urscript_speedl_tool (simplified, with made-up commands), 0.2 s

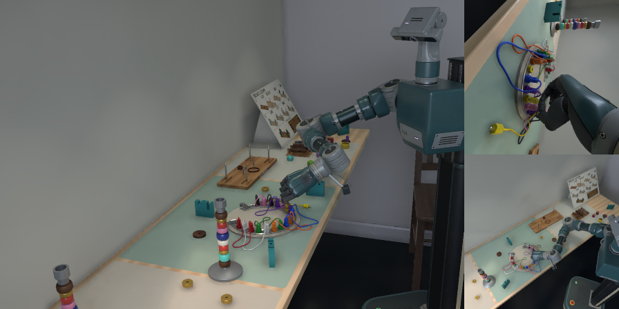R 134 652 1438, -58 67 47, -64 -2 -77, 0, tips 17 41 106, 19 50 107, 7 45 63, -10 43 56, -22 42 51. Base. Camera 699, -2 32 95, 100 6 0

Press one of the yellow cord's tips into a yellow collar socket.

speedl(in_tool([0.021, -0.005, 0.018, 0.00, 0.00, 0.00]), a=5)
rq_move(254)
set_thumb([0.000, 0.000, 0.000])
set_index([0.000, 0.000, 0.000])
set_middle([0.000, 0.000, 0.000])
set_ring([0.000, 0.000, 0.000])
set_little([0.000, 0.000, 0.000])
set_base([0.000, 0.000, 0.00])
